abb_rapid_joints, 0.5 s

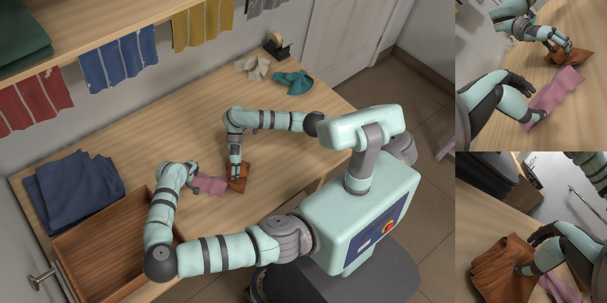R joints 75 10 -49 60 138 -109 -47, 439 101 846, -15 14 -98, -75 63 21, 45, tips 13 11 104, 18 68 105, 3 68 105. L joints 70 92 -66 116 119 -49 -9, 474 266 912, 0 0 -100, -56 83 0, 37, tips 13 -14 104, 18 -64 105, 3 -64 105. Torso joints 194. Base. Camera -114 575 2052, 44 -35 -83, -60 -80 2
T_ROB_R: MoveAbsJ [74.9,10.0,-49.1,60.3,137.5,-109.4,-47.1], vmax, fine, tool0;
T_ROB_R: g_MoveTo 44.9;
T_ROB_R: Set_thumb [13.0,10.7,104.3];
T_ROB_R: Set_index [18.1,67.9,104.8];
T_ROB_R: Set_middle [3.5,68.5,104.8];
T_ROB_L: MoveAbsJ [70.2,92.0,-66.2,116.0,119.4,-48.5,-9.3], vmax, fine, tool0;
T_ROB_L: g_MoveTo 36.7;
T_ROB_L: Set_thumb [13.1,-14.3,104.5];
T_ROB_L: Set_index [17.5,-63.6,105.3];
T_ROB_L: Set_middle [3.3,-63.7,105.1];
Set_torso [193.7];
Set_base [0.0,0.0,0.0];

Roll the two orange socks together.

T_ROB_R: MoveAbsJ [75.6,11.3,-49.2,63.2,136.9,-108.4,-44.3], vmax, fine, tool0;
T_ROB_R: g_MoveTo 51.4;
T_ROB_R: Set_thumb [12.3,6.1,104.7];
T_ROB_R: Set_index [18.1,72.4,105.3];
T_ROB_R: Set_middle [3.4,72.5,105.3];
T_ROB_L: Set_thumb [13.2,-14.3,104.5];
T_ROB_L: Set_index [17.5,-63.7,105.3];
T_ROB_L: Set_middle [3.1,-63.9,104.8];
